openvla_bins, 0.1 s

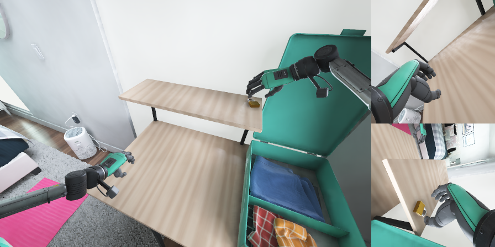R 311 -121 599, -5 32 95, -100 -4 -4, 59, tips 15 10 124, 21 84 125, 4 84 125, -13 84 122, -28 87 109. L -254 194 622, 6 50 86, -35 82 -45, 40, tips 15 -19 124, 21 -74 125, 4 -75 125, -13 -74 122, -28 -77 109. Base. Head 6 37. Camera 675, 0 -78 -63

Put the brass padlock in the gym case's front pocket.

127 128 128 128 128 128 157 128 128 128 128 128 128 128 128 128 128 128 128 128 128 128 128 128 128 128 128 128 109 128 128 128 128 128 128 128 128 128 128 128 128 128 128 128 128 128 128 128 128
